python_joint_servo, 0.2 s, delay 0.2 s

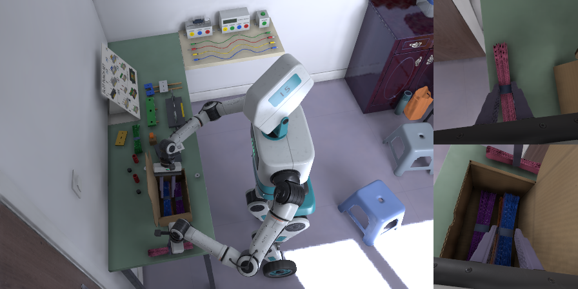R joints 56 21 -61 75 72 -67 -56, 561 -8 67, 14 50 -85, 97 9 21, 40. L joints 38 37 -43 91 -137 83 41, 553 252 29, 30 -4 -95, 11 -99 8, 25. Torso joints 370. Base. Camera 317 862 1673, -1 -58 -81, -100 8 -5
right.servo_j([0.973, 0.368, -1.072, 1.315, 1.255, -1.177, -0.982])
right.gripper.move(0.040)
left.servo_j([0.668, 0.650, -0.745, 1.595, -2.383, 1.442, 0.713])
left.gripper.move(0.025)
torso.move(0.370)
base.move(0.000, 0.000, 0.000)

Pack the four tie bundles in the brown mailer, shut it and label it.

right.servo_j([1.057, 0.471, -1.052, 1.526, 1.282, -1.283, -0.840])
left.servo_j([0.690, 0.787, -0.701, 1.861, -2.233, 1.596, 0.643])
left.gripper.move(0.020)
